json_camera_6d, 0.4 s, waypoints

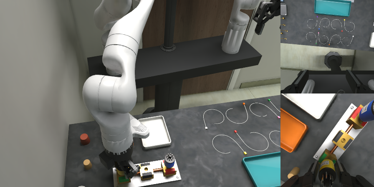R -53 218 660, 2 70 71, 70 49 -51, 43. L 423 -210 720, 2 71 71, -97 19 -16, 85. Camera 691, -2 -71 -71
{"right": {"position": [-0.053, 0.218, 0.660], "rotation": [0.711, -0.509, 0.485, 0.703, 0.494, -0.512], "gripper": 0.043}, "left": {"position": [0.423, -0.210, 0.720], "rotation": [0.249, 0.680, -0.689, -0.968, 0.192, -0.160], "gripper": 0.085}}

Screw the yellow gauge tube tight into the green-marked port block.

{"right": {"position": [-0.053, 0.219, 0.660], "rotation": [0.712, -0.508, 0.484, 0.702, 0.495, -0.513], "gripper": 0.000}, "left": {"position": [0.424, -0.210, 0.720], "rotation": [0.249, 0.680, -0.689, -0.968, 0.192, -0.160], "gripper": 0.085}}
